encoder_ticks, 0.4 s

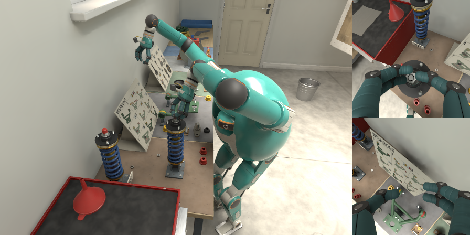R joints 144 124 -87 101 106 -102 91, 381 -515 408, 36 7 -93, 17 -98 0, 42, tips 0 -30 129, 12 29 130, -12 29 130. L joints 143 39 -79 118 -88 98 12, 409 -14 342, 57 13 -81, -6 -98 -20, 8, tips 0 16 130, 12 -5 130, -12 -15 131. Torso joints 417. Base. Camera 741 686 895, -36 -73 -58, -90 44 0
3683,3454,1063,3200,3258,883,3084,42,0,-30,129,12,29,130,-12,29,130,3674,2489,1147,3391,1042,3161,2180,8,0,16,130,12,-5,130,-12,-15,131,417,0,0,2048

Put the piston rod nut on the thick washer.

3682,3454,1062,3200,3258,883,3084,42,0,-31,129,12,30,130,-12,30,130,3662,2483,1138,3402,1028,3154,2194,4,0,14,129,12,-4,129,-12,-11,130,417,0,0,2048
